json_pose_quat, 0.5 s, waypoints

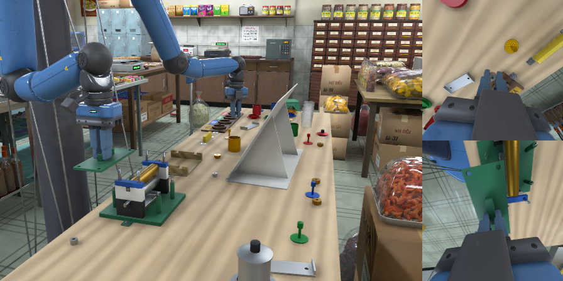R 344 -222 991, 0 -1 -100, 96 28 0, 13. L 246 660 914, 0 0 -100, -71 -70 0, 15. Base. Camera 1010 -815 1273, -50 82 -28, 85 52 1
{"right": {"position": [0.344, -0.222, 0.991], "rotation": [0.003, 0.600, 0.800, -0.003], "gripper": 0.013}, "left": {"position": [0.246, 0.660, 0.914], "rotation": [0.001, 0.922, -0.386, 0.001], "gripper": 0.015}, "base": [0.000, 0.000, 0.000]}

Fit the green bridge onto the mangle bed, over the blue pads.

{"right": {"position": [0.324, -0.191, 0.988], "rotation": [0.001, 0.607, 0.794, 0.001], "gripper": 0.000}, "left": {"position": [0.246, 0.660, 0.915], "gripper": 0.000}}
